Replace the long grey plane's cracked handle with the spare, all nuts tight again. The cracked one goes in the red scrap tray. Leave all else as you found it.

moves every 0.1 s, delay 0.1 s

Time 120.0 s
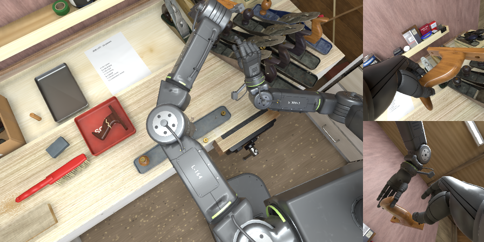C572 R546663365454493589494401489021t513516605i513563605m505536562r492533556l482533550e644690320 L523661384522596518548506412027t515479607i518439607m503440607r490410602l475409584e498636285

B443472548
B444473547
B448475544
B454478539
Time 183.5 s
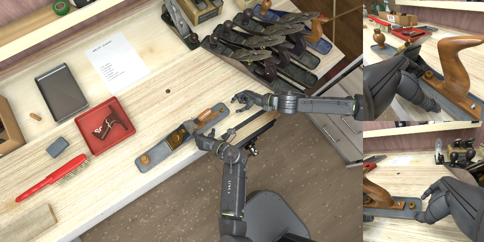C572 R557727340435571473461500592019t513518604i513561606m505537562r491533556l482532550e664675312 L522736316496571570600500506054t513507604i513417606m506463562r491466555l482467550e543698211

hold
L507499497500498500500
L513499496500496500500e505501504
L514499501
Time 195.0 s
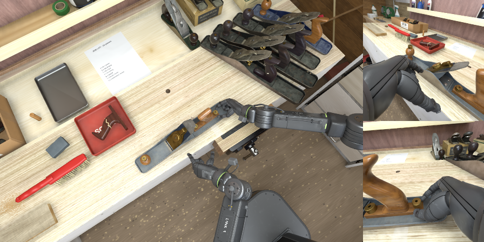C572 R540735336433572486479500598014t514521605i513559606m506537555r492535550l482534545e646687300 L518720289494567574600499509053t513507604i513418606m506463562r491466555l482467550e531696184

R505499492500515500500r500499503l500500502
R505500491501515500500t500494500m500500504
R504501489501515499500r499501503l500499502
R503501489501515499500
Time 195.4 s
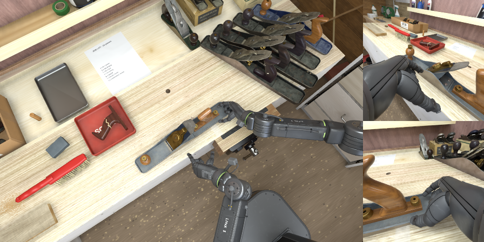C572 R542736334432573498497500600035t513507605i513573606m506536561r492533553l482534548e646691296 L518720289494567574600499509053t513507604i513418606m506463562r491466555l482467550e531696184

R501501488500515499500
R501501490500512499500
R501501493500508499500
R501500496
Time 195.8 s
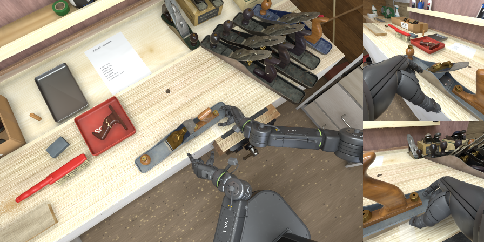C572 R542736332433574508512500599036t513505605i513573606m506536562r491534555l482533550e643694291 L518720289494567574600499509053t513507604i513418606m506463562r491466555l482467550e531696184

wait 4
R501499500
hold
R502499501
hold
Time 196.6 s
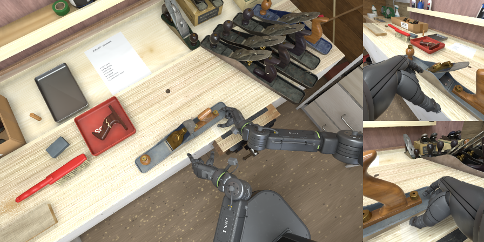C572 R542736330434574512517500599036t513505605i513573606m506536562r491534555l482533550e642695290 L518720289494567574600499509053t513507604i513418606m506463562r491466555l482467550e531696184

hold
hold
hold
R492499503500499500500
R484499506
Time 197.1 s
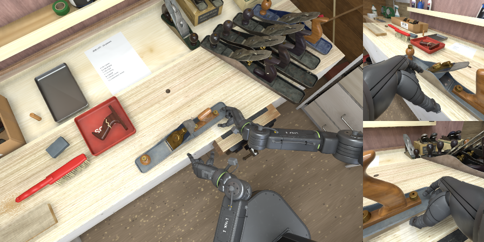C572 R543736331434574512517500599036t513505605i513573606m506536562r491534555l482533550e642695290 L518720289494567574600499509053t513507604i513418606m506463562r491466555l482467550e531696184

R483498501
R488499493
R497498489e496499499
R503499489
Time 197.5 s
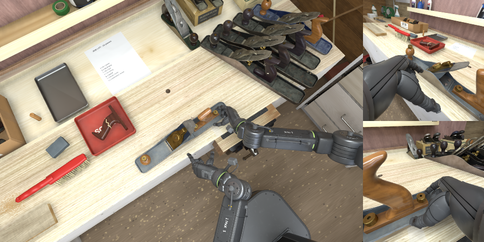C572 R537736331434574511516500599037t513505605i513573606m506536562r491534555l482533550e636693289 L518720289494567574600499509053t513507604i513418606m506463562r491466555l482467550e531696184

R505499490i500497500
R504499491i500494500
R502499491i500492500
R500499491i501491501
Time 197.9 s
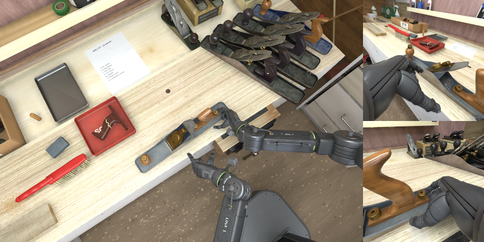C572 R538736329434574511517500599040t513505605i512579605m506536562r491534555l482533550e638694289 L518720289494567574600499509053t513507604i513418606m506463562r491466555l482467550e531696184

R498499490i501490501
R496499489i502488501
R498499485i502486501
R502499484i503485501
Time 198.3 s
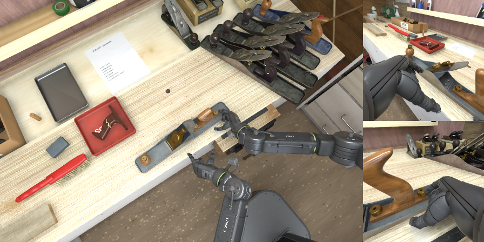C572 R539736327434574512517499599040t513505605i511580604m506536562r491534555l482533550e638694288 L519720289494567574600499509053t513507604i513418606m506463562r491466555l482467550e531696184

R508500491i504484501
R514500504i503492500
R514500517i500505500
R508499525i499508500
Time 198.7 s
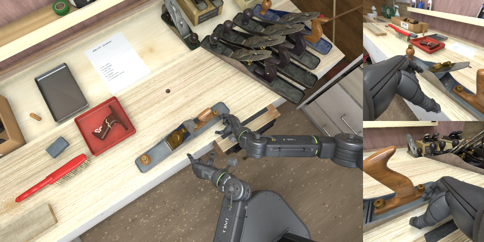C572 R540736324434574511516499599032t513505605i514565605m506536562r491534555l482533550e640696288 L518720288494567574600499509053t513507604i513418606m506463562r491466555l482467550e531696184

R495499524
R486499518e479487503
R485499505
R490499494
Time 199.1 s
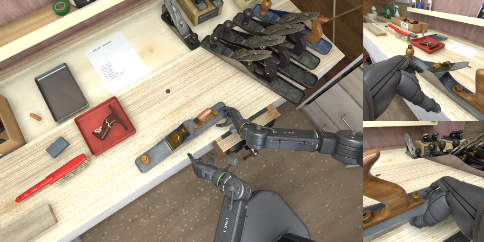C572 R540736331434574511516500599036t513506605i513572605m506536562r491534555l482533550e639694290 L518720289494567574600499509053t513507604i513418606m506463562r491466555l482467550e531696184

R497499489
R503499489
R505499490
R504499491i500494501
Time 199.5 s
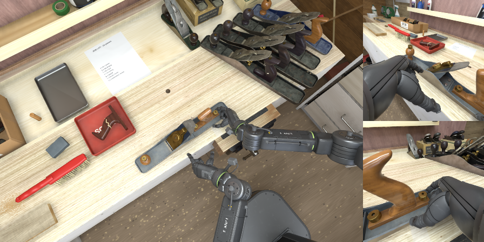C572 R537736330434574511516500599039t513506605i513578605m506536562r491534555l482533550e637693289 L518720289494567574600499509053t513507604i513418606m506463562r491466555l482467550e531696184

R502499491i500492501
R500499491i500490501
R498499490i501488501
R497499489i501487501
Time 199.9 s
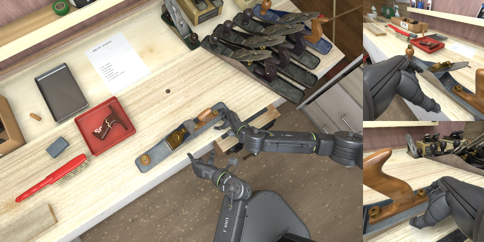C572 R539736328434574512517499599040t513505605i512580605m506536562r491534555l482533550e638694289 L518720289494567574600499509053t513507604i513418606m506463562r491466555l482467550e531696184

R498499485i502486501
R502499484i503485501
R508499492i504484501
R515500505i503493500
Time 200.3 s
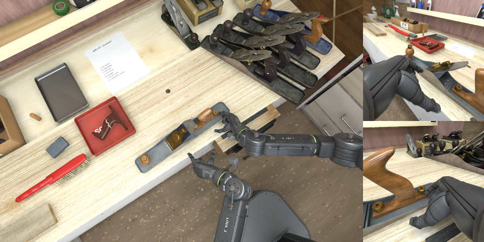C572 R539736324434574512517500599037t513505605i511573605m506536562r491534555l482533550e638695287 L519720289494567574600499509053t513507604i513418606m506463562r491466555l482467550e531696184

R514500518i500505500e512496511
R508500525i499508500
R495499524
R486499518
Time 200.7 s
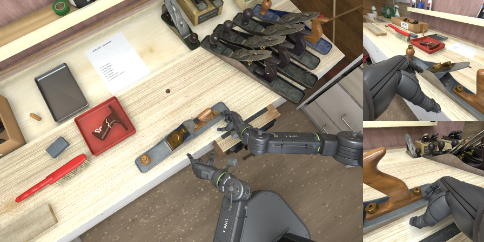C572 R542736328434574511516500599035t513506605i513570606m506536562r491534555l482533550e642695290 L518720289494567574600499509053t513507604i513418606m506463562r491466555l482467550e531696184

R484498505
R489498494
R498499488
R504499489
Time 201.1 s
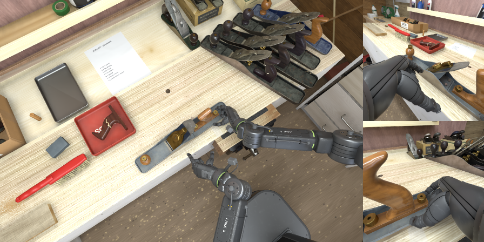C572 R537736331434574511516500599036t513506605i513573605m506536562r491534555l482533550e636693289 L518720289494567574600499509053t513507604i513418606m506463562r491466555l482467550e531696184

R505499490
R504499491
R502499491i500493501
R501499490i501491501
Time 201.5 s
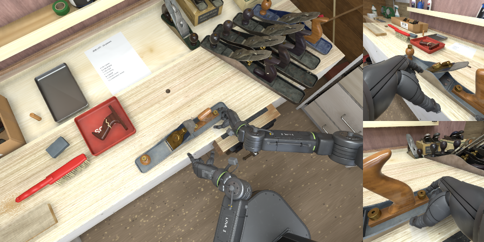C572 R538736329434574511516500599039t513506605i512579605m506536562r491534555l482533550e637694289 L518720289494567574600499509053t513507604i513418606m506463562r491466555l482467550e531696184

R498499490i501489501
R497499489i501487501
R498499486i502485501
R502500484i503484501
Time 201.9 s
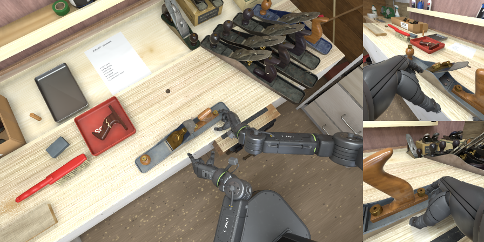C572 R539736327434574512517500599040t513505605i510580604m506536562r491534555l482533550e638695288 L519720289494567574600499509053t513507604i513418606m506463562r491466555l482467550e531696184

R508500492i504484501e510502504
R514500504i502493500
R514499518i500505500
R508499525i499508500
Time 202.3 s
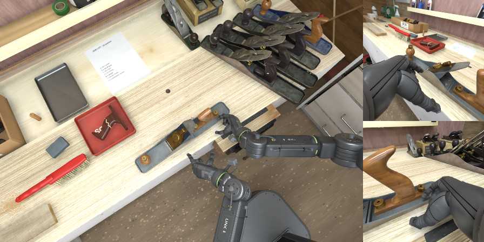C572 R540736324434574511517499599032t513505605i513565605m506536562r491534555l482533550e640696288 L518720288494567574600499509053t513507604i513418606m506463562r491466555l482467550e531696184

R496499524
R486499518
R484499505
R489499494i500501500
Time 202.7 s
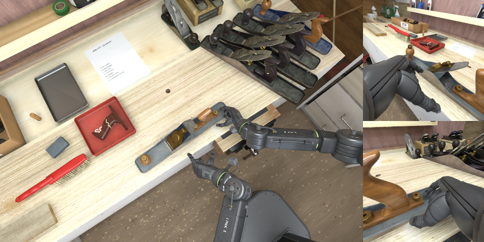C572 R540736332434574511516500599036t513506605i513572605m506536562r491534555l482533550e639693290 L518720289494567574600499509053t513507604i513418606m506463562r491466555l482467550e531696184

R497499489
R504499489
R505499490
R504499491i500494500
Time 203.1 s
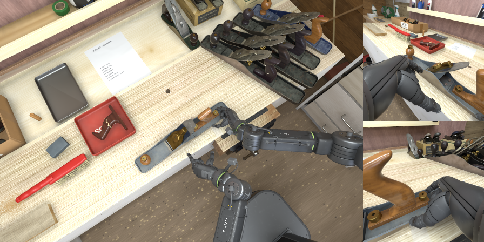C572 R537736330434574511516500599039t513505605i513578605m506536562r491534555l482533550e637693289 L518720289494567574600499509053t513507604i513418606m506463562r491466555l482467550e531696184

R502499491i500492501
R501499490i500491501
R498499490i501489501
R497499489i502487501
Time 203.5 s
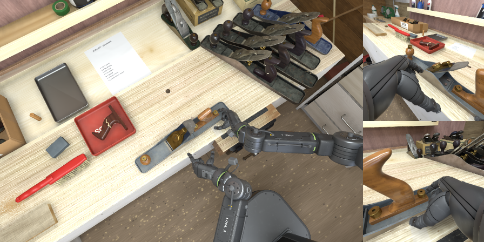C572 R539736328434574511517500599040t513505605i511580605m506536562r491534555l482533550e638694288 L518720289494567574600499509053t513507604i513418606m506463562r491466555l482467550e531696184

R498499486i502486501
R502499484i503485501e504502500
R508500492i504484501
R515500505i503493500
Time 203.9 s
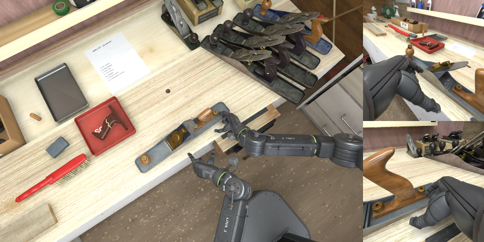C572 R539736324434574512517500599037t513505605i511573605m506536562r491534555l482533550e638695287 L519720289494567574600499509053t513507604i513418606m506463562r491466555l482467550e531696184

R514500518i500505500
R510499524i499508500
R504499519
R502499511
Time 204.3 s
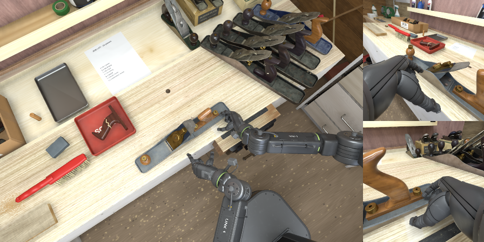C572 R542736328434574511516500599035t513506605i513570606m506536562r491534555l482533550e642695290 L518720289494567574600499509053t513507604i513418606m506463562r491466555l482467550e531696184

hold
hold
hold
hold
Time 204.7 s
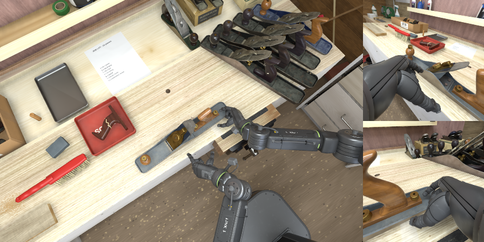C572 R542736331434574511516500599036t513506605i513573605m506536562r491534555l482533550e642694291 L518720289494567574600499509053t513507604i513418606m506463562r491466555l482467550e531696184

R492499504
R484499506
R484499502
R490499493
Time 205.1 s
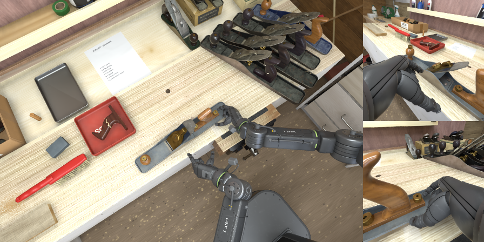C572 R539736332434574511516500599036t513506605i513573605m506536562r491534555l482533550e639693290 L518720289494567574600499509053t513507604i513418606m506463562r491466555l482467550e531696184

R498499489
R503499489
R505499490
R504499491
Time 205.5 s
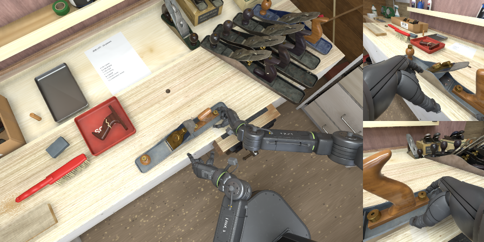C572 R538736330434574511516500599039t513506605i513577605m506536562r491534555l482533550e637694289 L518720289494567574600499509053t513507604i513418606m506463562r491466555l482467550e531696184

R502499491i500493501
R500499491i500491501
R498499490i501489501
R497499489i501487501e496498499
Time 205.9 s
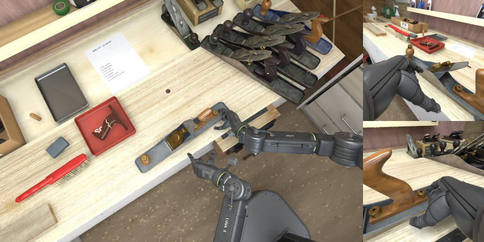C572 R539736328434574512517500599040t513505605i511580605m506536562r491534555l482533550e638695288 L518720289494567574600499509053t513507604i513418606m506463562r491466555l482467550e531696184

R498499486i502486501
R502499484i503485501
R509500492i504484501
R515500504i503493500
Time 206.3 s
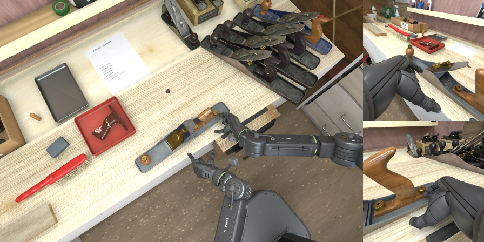C572 R539736323434574512517500599035t513505605i512569605m506536562r491534555l482533550e638695288 L518720289494567574600499509053t513507604i513418606m506463562r491466555l482467550e531696184

R514500518i500505500
R508500525i499508500
R495499524
R486499518
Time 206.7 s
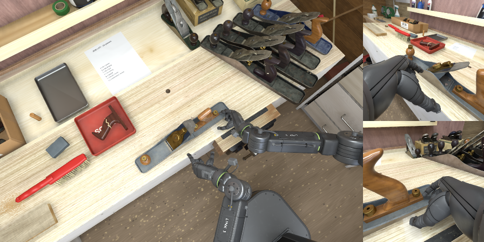C572 R542736329434574511516500599035t513506605i513571606m506536562r491534555l482533550e642695290 L518720289494567574600499509053t513507604i513418606m506463562r491466555l482467550e531696184

R484498505
R489499494
R497498489
R503499489e503501501
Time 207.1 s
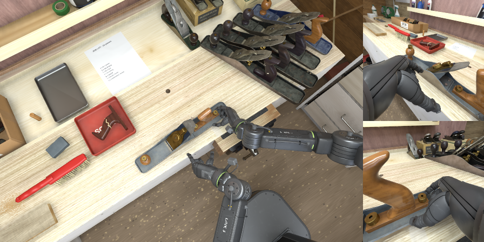C572 R537736331434575511516500599037t513506605i512574605m506536562r491534555l482533550e636693289 L518720289494567574600499509053t513507604i513418606m506463562r491466555l482467550e531696184

R505499490e504501502
R504499491i500494500
R502499491
R500499490i501491501
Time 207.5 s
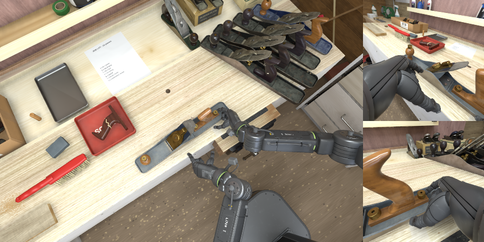C572 R538736329434574511517500599039t513505605i512579605m506536562r491534555l482533550e638694289 L518720289494567574600499509053t513507604i513418606m506463562r491466555l482467550e531696184

R498499490i501490501
R497499489i502488501
R499499486i502486501
R502499484i503485501
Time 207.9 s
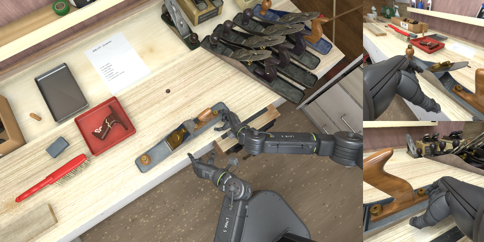C572 R539736326434574512517500598040t513505605i510580604m506536562r491534555l482533550e638694289 L519720289494567574600499509053t513507604i513418606m506463562r491466555l482467550e531696184

R508500491i504484501
R514500503i503491501
R514500517i500504500
R508500525i499508500
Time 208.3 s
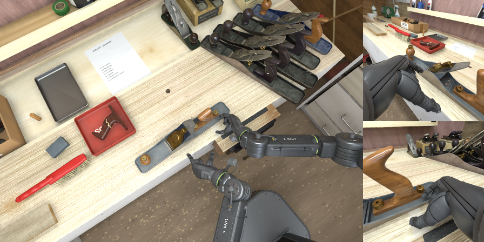C572 R541736324434575511516499599032t513505605i514565606m506536562r491534555l482533550e640696288 L518720288494567574600499509053t513507604i513418606m506463562r491466555l482467550e531696184

R495499525
R486499518
R485498505
R490498494
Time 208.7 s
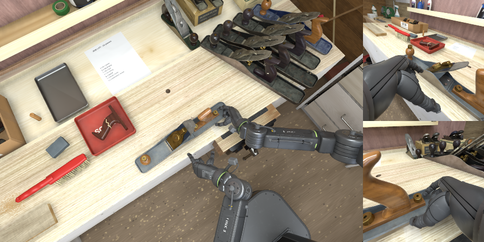C572 R539736332434574511516500599036t513506605i513572605m506536562r491534555l482533550e639694290 L518720289494567574600499509053t513507604i513418606m506463562r491466555l482467550e531696184

R497498489
R503499489e502501500
R505499490
R504499491
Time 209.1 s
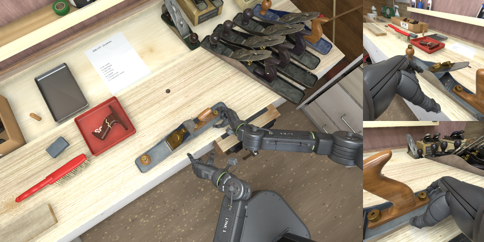C572 R538736330434574511516500599039t513506605i513578605m506536562r491534555l482533550e637693289 L518720289494567574600499509053t513507604i513418606m506463562r491466555l482467550e531696184

R502499491i500493501
R500499490i500491501
R498499490i500489501
R497499489i501487501
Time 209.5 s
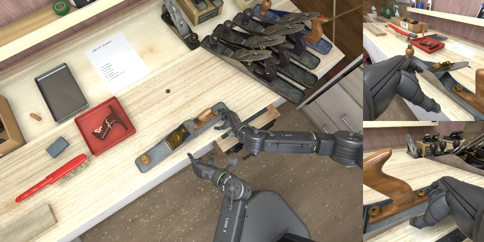C572 R539736328434574512517499599040t513505605i511580605m506536562r491534555l482533550e638694289 L518720289494567574600499509053t513507604i513418606m506463562r491466555l482467550e531696184

R498500486i502486501
R502500484i503485501
R508500491i504484501
R514500504i503491500
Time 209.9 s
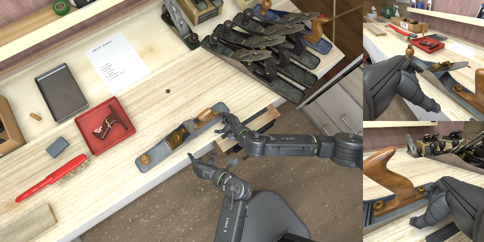C572 R539736323434574512517500599035t513505605i512569606m506536562r491534555l482533550e638695288 L519720289494567574600499509053t513507604i513418606m506463562r491466555l482467550e531696184

R514500517i500504500
R508500525i499508500
R495499524i499507500
R486499518
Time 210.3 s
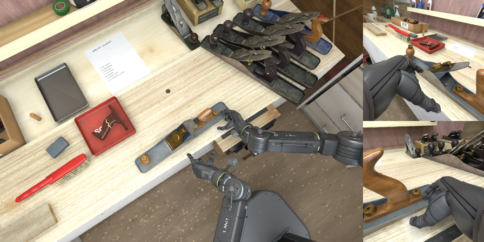C572 R542736329434574511516500599035t513506605i513571606m506536562r491534555l482533550e642695289 L518720289494567574600499509053t513507604i513418606m506463562r491466555l482467550e531696184

R485498505i500502500e481490499
R490498494i500501500
R497498489
R503499489
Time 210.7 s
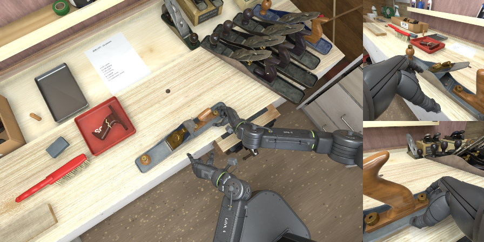C572 R537736331434574511516500599036t513505605i513573605m506536562r491534555l482533550e636693290 L518720289494567574600499509053t513507604i513418606m506463562r491466555l482467550e531696184

R505499490
R504499491i500494500
R502499491i500492501
R501499491i500491501
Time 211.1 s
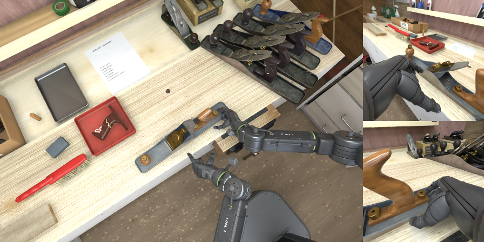C572 R538736328434574511516500599040t513505605i512579605m506536562r491534555l482533550e638694289 L518720289494567574600499509053t513507604i513418606m506463562r491466555l482467550e531696184

R498499490i501489501
R497499489i501487501
R498499486i502486501
R502500484i503485501
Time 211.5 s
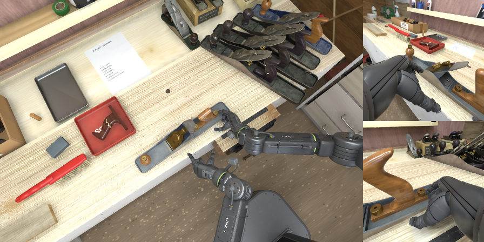C572 R539736326434574512517499599040t513505605i510579604m506536562r491534555l482533550e638694288 L519720289494567574600499509053t513507604i513418606m506463562r491466555l482467550e531696184

R508500492i504484501
R515500504i503493500
R514499518i500505500e512497511
R510499525i499508500e504493512
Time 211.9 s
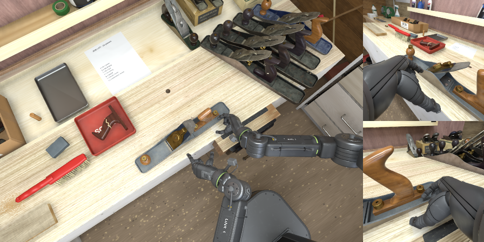C572 R541736324434575511516500599032t513505605i514565605m506536562r491534555l482533550e640696288 L518720288494567574600499509053t513507604i513418606m506463562r491466555l482467550e531696184

R504499520i499507500
hold
hold
hold
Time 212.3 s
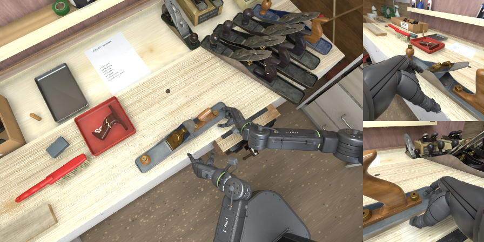C572 R542736331434574511516500599036t513506605i513573605m506536562r491534555l482533550e642694291 L518720289494567574600499509053t513507604i513418606m506463562r491466555l482467550e531696184

hold
R501499500
R496499502
R488499506
